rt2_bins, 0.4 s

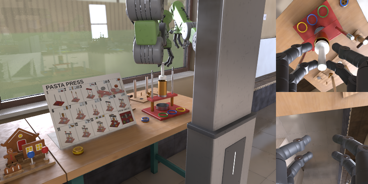R 534 -512 378, -2 -27 -96, 100 -8 0, 39, tips 18 -28 147, 18 27 147, -18 27 146, -18 -27 146. L 407 -201 299, 0 0 -100, 64 77 1, 36, tips 19 25 146, 18 -26 146, -18 -14 144, -18 15 143. Base. Camera -515 693 509, 76 -58 -28, -61 -79 -2

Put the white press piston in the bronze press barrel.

0 128 128 128 128 128 128 176 128 128 128 128 128 128 128 128 128 128 128 128 126 129 121 126 128 128 183 128 128 128 128 128 128 128 128 128 128 128 128 128 128 128
